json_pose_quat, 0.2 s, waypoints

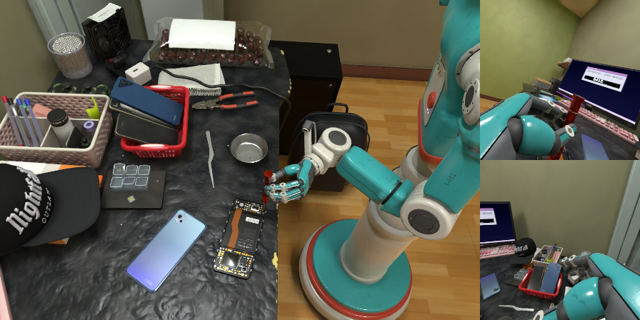R 423 -95 344, -5 79 -61, 99 10 5, 63, tips 10 -8 81, 14 69 82, 3 70 83, -8 70 80, -19 69 68. L 335 233 102, 89 44 -10, 40 -87 -28, 6, tips 13 -26 81, 13 -43 84, 2 -41 84, -8 -38 80, -14 -26 40. Camera 300 585 632, 15 -59 -80, -96 -27 2
{"right": {"position": [0.423, -0.095, 0.344], "rotation": [0.311, -0.592, -0.674, -0.313], "gripper": 0.063, "thumb": [0.010, -0.008, 0.081], "index": [0.014, 0.069, 0.082], "middle": [0.003, 0.070, 0.083], "ring": [-0.008, 0.070, 0.080], "little": [-0.019, 0.069, 0.068]}, "left": {"position": [0.335, 0.233, 0.102], "rotation": [0.242, -0.738, -0.065, -0.627], "gripper": 0.006, "thumb": [0.013, -0.026, 0.081], "index": [0.013, -0.043, 0.084], "middle": [0.002, -0.041, 0.084], "ring": [-0.008, -0.038, 0.080], "little": [-0.014, -0.026, 0.040]}}

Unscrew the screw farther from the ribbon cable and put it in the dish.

{"right": {"position": [0.422, -0.096, 0.344]}, "left": {"position": [0.334, 0.233, 0.105], "rotation": [0.152, -0.740, 0.039, -0.654], "gripper": 0.000, "thumb": [0.011, -0.039, 0.075], "index": [0.013, -0.032, 0.081], "middle": [0.003, -0.035, 0.081]}}
